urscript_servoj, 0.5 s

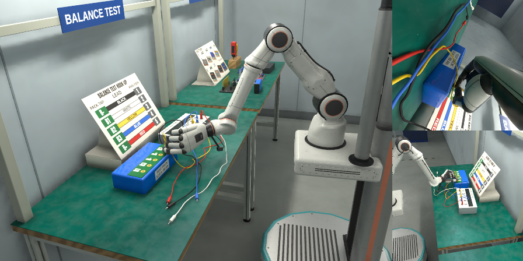R joints -11 33 123 -6 -70 -53, 736 199 95, 98 -8 -20, 8 100 1, 0, tips 21 54 154, 26 79 157, 9 64 89, -14 61 79, -31 59 72. Torso joints 467. Base. Camera 230 1411 756, 26 -87 -42, -96 -26 -5
servoj([-0.1984, 0.5804, 2.1493, -0.1026, -1.2186, -0.9312])
rq_move(255)
set_thumb([0.021, 0.054, 0.154])
set_index([0.026, 0.079, 0.157])
set_middle([0.009, 0.064, 0.089])
set_ring([-0.014, 0.061, 0.079])
set_little([-0.031, 0.059, 0.072])
set_torso([0.467])
set_base([0.000, 0.000, 0.0000])

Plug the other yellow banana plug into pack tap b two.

servoj([-0.1989, 0.5942, 2.1531, -0.0918, -1.2290, -0.9378])
set_thumb([0.027, 0.071, 0.145])
set_index([0.030, 0.061, 0.146])
set_ring([-0.015, 0.062, 0.079])
set_little([-0.030, 0.059, 0.073])
